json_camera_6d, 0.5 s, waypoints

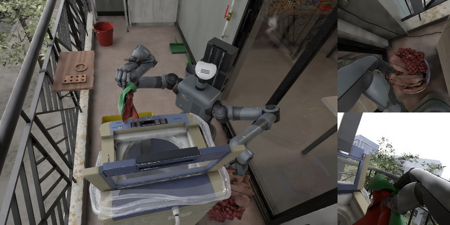R -213 -127 988, -14 98 10, -50 2 -87, 8, tips 29 36 124, 25 65 126, 6 56 119, -13 46 114. L 368 316 1167, -28 8 96, -58 -81 -10, 90, tips 17 8 123, 28 -97 126, 6 -101 125, -17 -101 121. Base. Camera 1770, 9 -63 -77
{"right": {"position": [-0.213, -0.127, 0.988], "rotation": [0.854, 0.175, -0.491, -0.501, 0.017, -0.865], "gripper": 0.008, "thumb": [0.029, 0.036, 0.124], "index": [0.025, 0.065, 0.126], "middle": [0.006, 0.056, 0.119], "ring": [-0.013, 0.046, 0.114]}, "left": {"position": [0.368, 0.316, 1.167], "rotation": [-0.764, 0.585, -0.270, -0.582, -0.807, -0.101], "gripper": 0.090, "thumb": [0.017, 0.008, 0.123], "index": [0.028, -0.097, 0.126], "middle": [0.006, -0.101, 0.125], "ring": [-0.017, -0.101, 0.121]}, "base": [0.000, 0.000, 0.000]}

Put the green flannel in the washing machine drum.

{"right": {"position": [-0.141, -0.080, 0.919], "rotation": [0.911, 0.109, -0.398, -0.409, 0.102, -0.907], "gripper": 0.000, "thumb": [0.025, 0.048, 0.120], "index": [0.024, 0.058, 0.124], "middle": [0.006, 0.051, 0.116], "ring": [-0.013, 0.046, 0.114]}, "left": {"position": [0.369, 0.316, 1.167], "rotation": [-0.757, 0.595, -0.270, -0.590, -0.800, -0.108], "gripper": 0.090, "thumb": [0.017, 0.008, 0.124], "index": [0.029, -0.101, 0.125], "middle": [0.006, -0.101, 0.125], "ring": [-0.018, -0.101, 0.121]}, "base": [0.000, 0.000, -0.001]}
